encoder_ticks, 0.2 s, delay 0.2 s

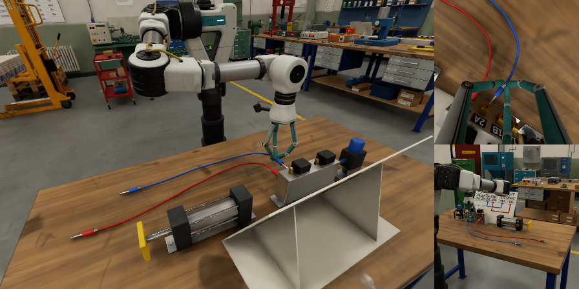R joints 75 17 -93 109 74 -89 -9, 469 74 63, 0 -1 -100, -19 98 -1, 1, tips 0 -11 198, 3 3 198, -3 3 195. Torso joints 464. Base. Camera 962 -310 496, -80 27 -53, 35 94 -4
2904,2237,995,3285,2892,1038,1951,1,0,-11,198,3,3,198,-3,3,195,464,0,0,2048

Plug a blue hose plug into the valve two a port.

2903,2239,997,3264,2888,1052,1922,45,0,19,185,-32,-19,175,26,-15,178,464,0,0,2048
